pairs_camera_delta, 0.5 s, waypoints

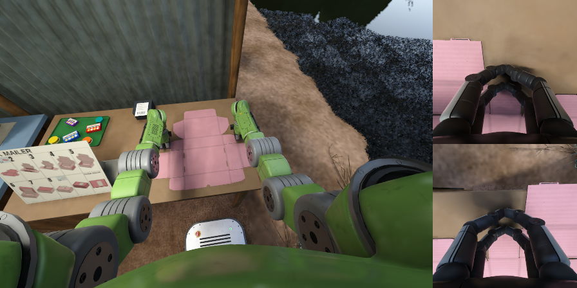R 142 -43 966, 10 50 86, 14 85 -51, 0, tips 18 -5 146, 18 4 146, -18 5 146, -18 -5 146. L -306 10 933, -10 53 84, -14 -85 51, 0, tips 18 5 146, 18 -4 146, -18 -5 146, -18 5 146. Base. Camera 818, 0 -52 -85

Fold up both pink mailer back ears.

R: position x=-8 y=-14 z=-23 rotation rx=-1.1 ry=-7.0 rz=+3.9 thumb thumb_x=+0 thumb_y=+23 thumb_z=-14 index index_x=+0 index_y=-34 index_z=-25 middle middle_x=+0 middle_y=-35 middle_z=-25 ring ring_x=+0 ring_y=+35 ring_z=-25 | L: position x=+9 y=-14 z=-21 rotation rx=+0.6 ry=+6.8 rz=-4.2 thumb thumb_x=+0 thumb_y=-24 thumb_z=-15 index index_x=+0 index_y=+35 index_z=-25 middle middle_x=+0 middle_y=+36 middle_z=-24 ring ring_x=+0 ring_y=-36 ring_z=-24 | base forward=+0 left=+0 turn_left=+0.0
